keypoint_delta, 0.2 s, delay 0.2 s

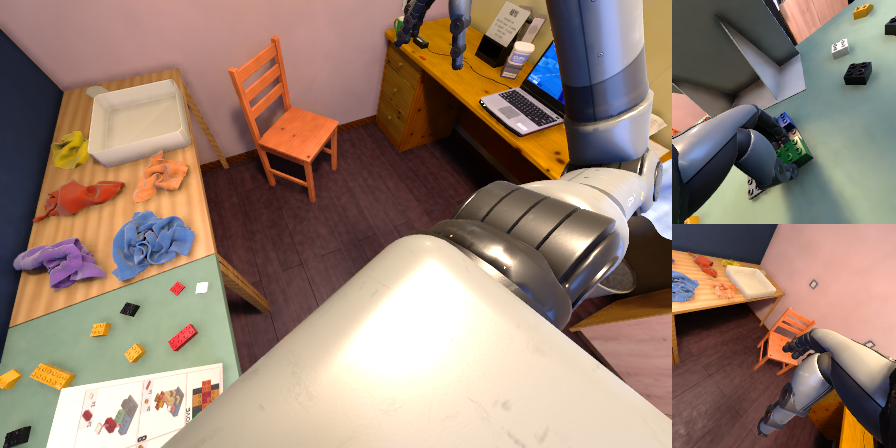R 165 212 486, 0 100 0, -66 0 75, 96, tips 17 -13 122, 29 106 123, 6 107 125, -18 107 121. L -533 712 -446, 0 100 1, -80 1 -60, 25, tips 17 -24 123, 25 -66 124, 6 -66 123, -14 -43 57. Base. Camera 738, 0 86 51, 100 0 0

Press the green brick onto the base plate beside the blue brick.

R496498498501501500501501500t500500500 L498502499512500509489501492t504472491i499513496m500512496r500501501 B500500500
